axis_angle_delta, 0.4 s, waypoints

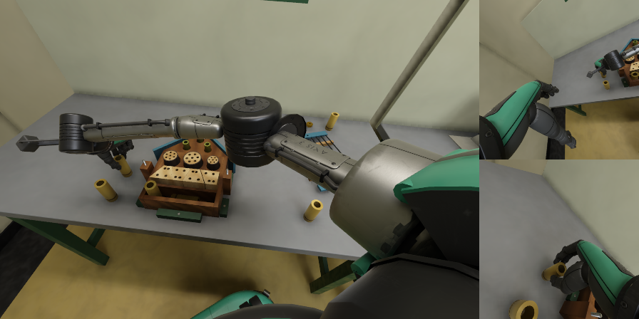R 607 85 64, 3 1 -100, 97 -24 2, 23, tips 16 29 124, 24 66 125, 6 68 125, -10 43 56, -22 42 51. L 409 331 397, 0 0 -100, -99 16 0, 96, tips 15 12 123, 21 -106 124, 4 -106 125, -13 -107 122, -28 -104 102. Base. Head -28 43. Camera 114 -39 505, 58 -34 -74, -46 -88 4

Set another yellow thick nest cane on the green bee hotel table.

right position: 0.0 0.0 -0.1; rotation: -0.93 -0.36 0.05 0.7; gripper: 2.1; thumb: 0.0 -0.1 0.0; index: 0.1 0.0 0.0; middle: 0.0 -0.1 0.0; ring: 0.0 0.0 0.0; little: 0.1 0.0 0.0
left position: 0.0 0.0 0.0
base: 0.0 0.1 0.0
